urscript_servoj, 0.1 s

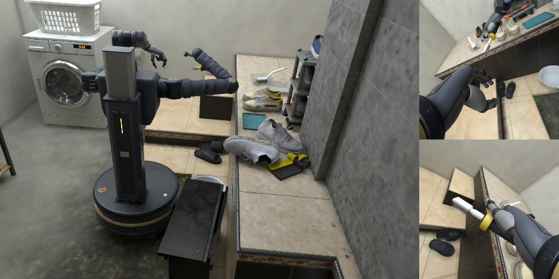R joints 83 73 -61 122 53 -94 65, 518 -377 833, 17 -12 -98, 88 -42 20, 0, tips 65 96 79, 22 51 88, 5 47 83, -12 44 78, -29 46 70. L joints 77 10 -42 80 84 -88 -11, 543 -54 856, -10 -18 -98, -26 95 -14, 34, tips 15 -22 124, 24 -71 126, 7 -71 125, -10 -40 66, -21 -39 60. Torso joints 398. Base. Camera -1502 -468 1564, 85 2 -53, 5 -100 6
servoj([1.4519, 1.2682, -1.0690, 2.1239, 0.9224, -1.6428, 1.1279]) # right
rq_move(255) # right
set_thumb([0.065, 0.096, 0.079]) # right
set_index([0.022, 0.051, 0.088]) # right
set_middle([0.005, 0.047, 0.083]) # right
set_ring([-0.012, 0.044, 0.078]) # right
set_little([-0.029, 0.046, 0.070]) # right
servoj([1.3384, 0.1776, -0.7375, 1.3937, 1.4687, -1.5384, -0.1906]) # left
rq_move(164) # left
set_thumb([0.015, -0.022, 0.124]) # left
set_index([0.024, -0.071, 0.126]) # left
set_middle([0.007, -0.071, 0.125]) # left
set_ring([-0.010, -0.040, 0.066]) # left
set_little([-0.021, -0.039, 0.060]) # left
set_torso([0.398])
set_base([0.000, 0.000, 0.0000])

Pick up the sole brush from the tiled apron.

servoj([1.4531, 1.2691, -1.0679, 2.1251, 0.9242, -1.6443, 1.1276]) # right
set_thumb([0.064, 0.095, 0.080]) # right
set_index([0.022, 0.049, 0.084]) # right
set_middle([0.005, 0.046, 0.077]) # right
set_ring([-0.012, 0.044, 0.073]) # right
set_little([-0.029, 0.046, 0.069]) # right
servoj([1.3385, 0.1781, -0.7373, 1.3965, 1.4686, -1.5386, -0.1885]) # left
set_thumb([0.015, -0.023, 0.124]) # left
set_index([0.023, -0.071, 0.126]) # left
set_base([-0.002, 0.000, -0.0020])
